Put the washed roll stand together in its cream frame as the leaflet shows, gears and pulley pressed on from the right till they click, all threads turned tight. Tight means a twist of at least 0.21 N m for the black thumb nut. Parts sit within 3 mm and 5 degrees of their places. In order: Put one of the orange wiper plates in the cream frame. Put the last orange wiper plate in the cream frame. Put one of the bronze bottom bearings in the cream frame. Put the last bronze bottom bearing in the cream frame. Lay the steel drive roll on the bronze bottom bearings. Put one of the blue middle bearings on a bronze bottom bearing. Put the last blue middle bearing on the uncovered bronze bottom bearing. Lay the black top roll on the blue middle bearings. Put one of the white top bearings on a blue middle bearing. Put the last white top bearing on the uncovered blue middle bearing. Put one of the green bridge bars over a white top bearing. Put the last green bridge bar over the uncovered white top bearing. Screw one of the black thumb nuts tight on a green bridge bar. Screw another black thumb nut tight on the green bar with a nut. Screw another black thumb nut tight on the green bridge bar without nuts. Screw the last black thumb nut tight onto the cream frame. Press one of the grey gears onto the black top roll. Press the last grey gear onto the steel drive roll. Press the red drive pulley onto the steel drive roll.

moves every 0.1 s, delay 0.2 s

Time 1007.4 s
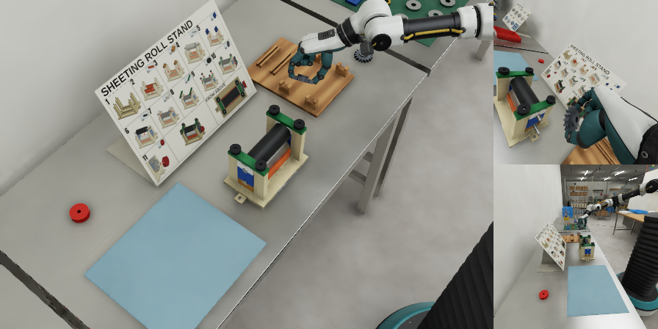C556 R533760494471593478405474516030t513516624i515576625m506545563r490543556l478542550e646704480

R502509497483508503500
R502509497483508502500
R502509498483508502500
R502508497483508502500
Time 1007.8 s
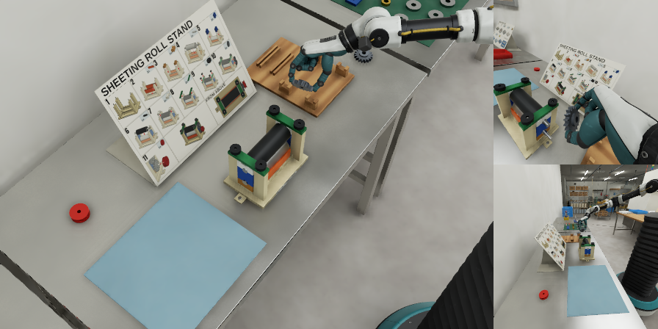C556 R533764493464584459408477533030t513516624i515576625m506545563r490543556l478542550e646707479

R502509497483509502500
R502509497482509502500
R502509497482508502500
R502509497483508502500
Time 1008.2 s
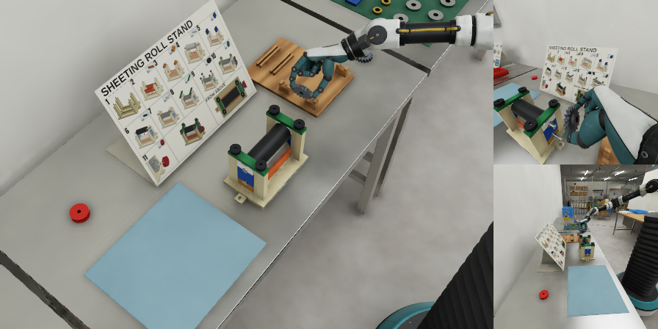C556 R533768492457571445414485548030t512516624i515576625m506545563r490543556l478542550e645711477

R501510496485507502500
R498511493488506502500
R496511491492504501500
R497507492
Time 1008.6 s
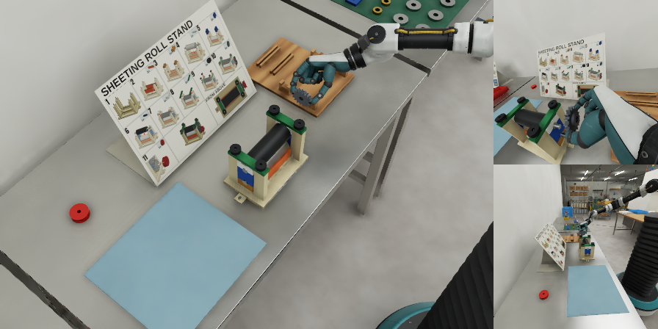C556 R533772491449556435420496559030t512516624i515576625m506545563r490543556l478542550e644716475

hold
R501499498500500500500
R501498499
hold
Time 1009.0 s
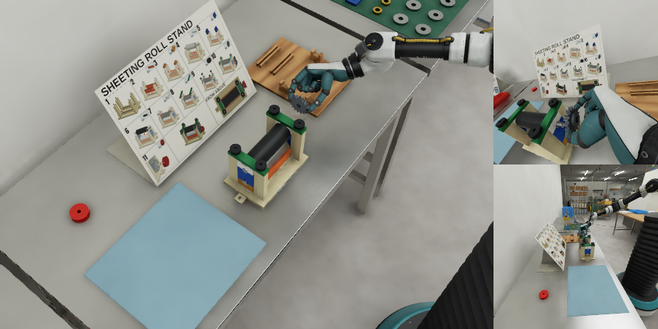C556 R532775489447552433421498561030t512516624i515576625m506545563r490543556l478542550e643718473

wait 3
R500497499
hold
hold
R501497499
hold
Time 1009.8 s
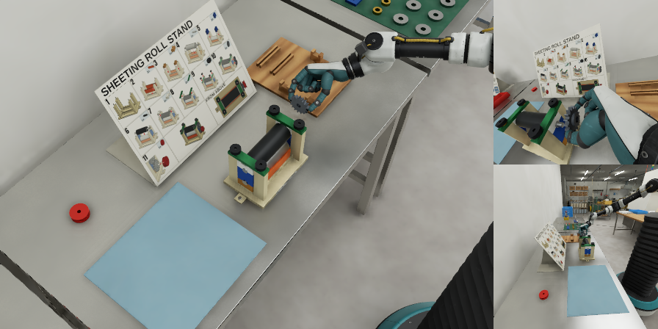C556 R532775489447552433421498561030t512516624i515576625m506545563r490543556l478542550e643718473

hold
R498504492500501500500
R495511487
R494514484500501500500
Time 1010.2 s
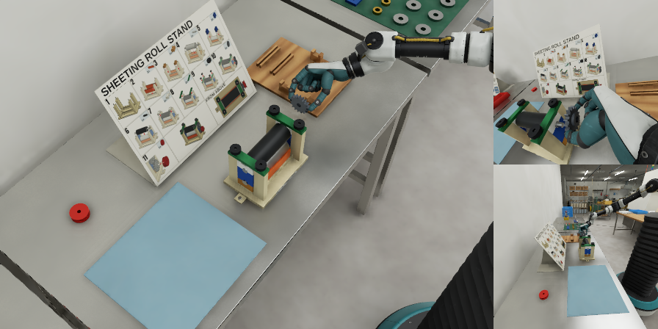C556 R532776489447552433421498562030t512516624i515576625m506545563r490543556l478542550e643719473

R494512486500501500500
R497507491
R499502496
hold
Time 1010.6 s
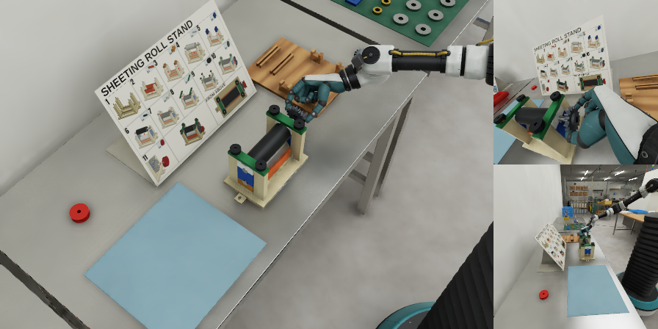C556 R530781484446552434422499563030t512516624i515576625m506545563r490543556l478542550e642724468

Rt504522496
hold
hold
hold
R500497498
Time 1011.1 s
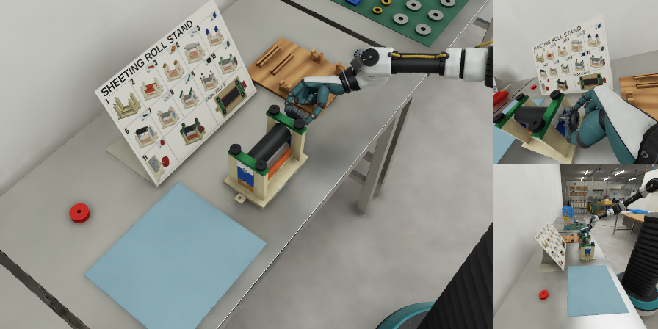C556 R530782484446552434422499563030t513516624i515576625m506545563r490543556l478542550e641724468

R498497496500501500500
R497497495
R497497494
R497497494
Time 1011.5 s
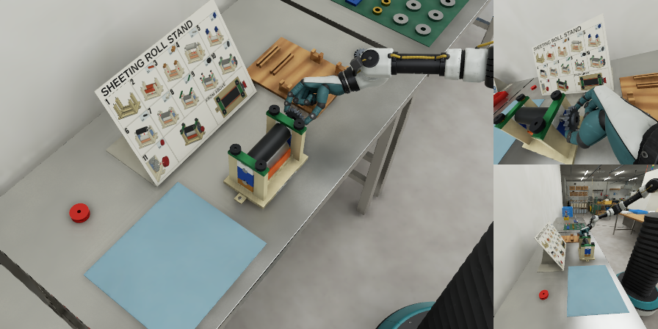C556 R529782483445552434423499563030t513516624i515576625m506545563r490543556l478542550e642725468

R497497495
R499497496
hold
R500498497
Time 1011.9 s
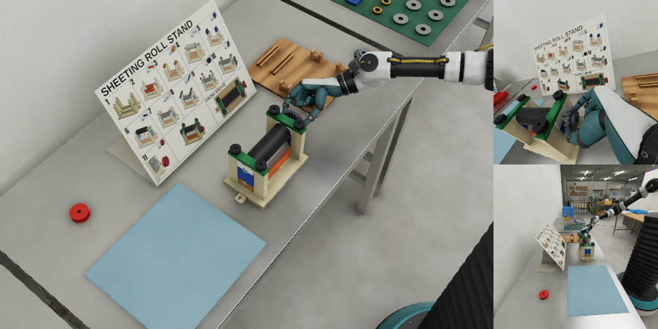C556 R528781482445552434423499563030t513516624i515576625m506545563r490543556l478542550e641726467

R499499498
R499499498
R499498498
hold
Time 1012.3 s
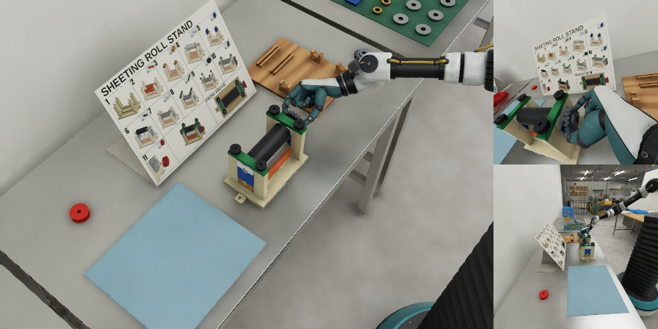C556 R528782481445552434423499563030t513516624i515576625m506545563r490543556l478542550e641726467

R498497496
R497497495
R497498495
R498498495
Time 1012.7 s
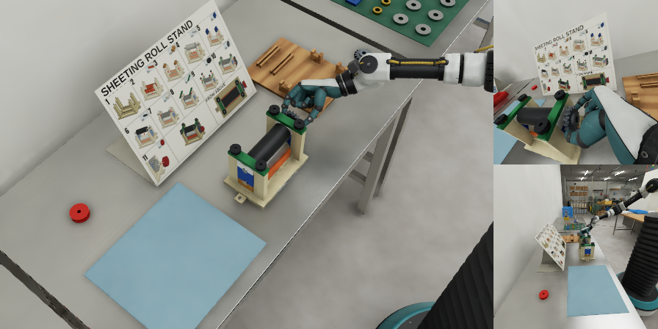C556 R527781480446552434423499563030t513516624i515576625m506545563r490543556l478542550e641727466

R498497496
R498498496
R498498495
R498498495
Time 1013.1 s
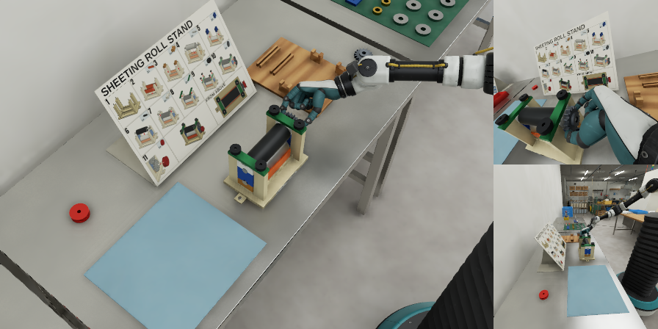C556 R526781479445552434423499563030t513516624i515576625m506545563r490543556l478542550e641727466

R497498495
R497498495
R497498494
R496498494
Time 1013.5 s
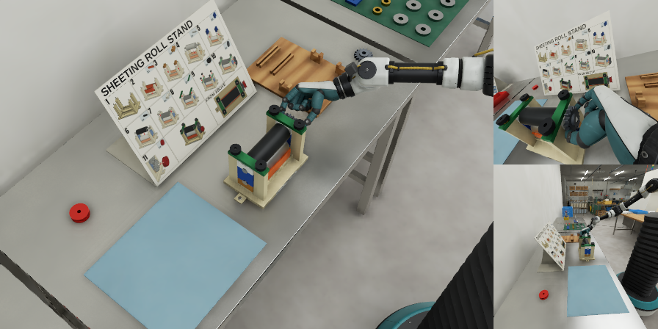C556 R526781479445552434423499563030t513516624i515576625m506545563r490543556l478542550e640728465

R496498493
R496498493
hold
hold
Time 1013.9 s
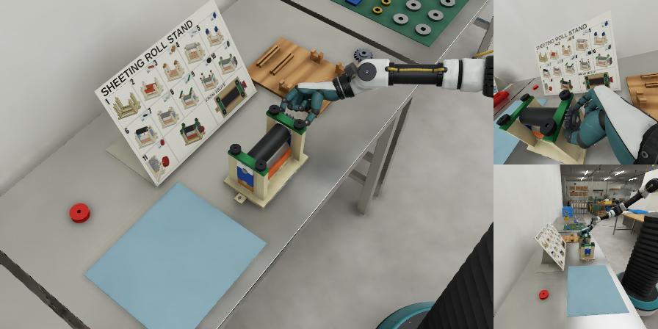C556 R525781478445552434423499563030t512516624i514576625m506545563r490543556l478542550e640729465

R498499496
R499499498
R500499499
R501498500
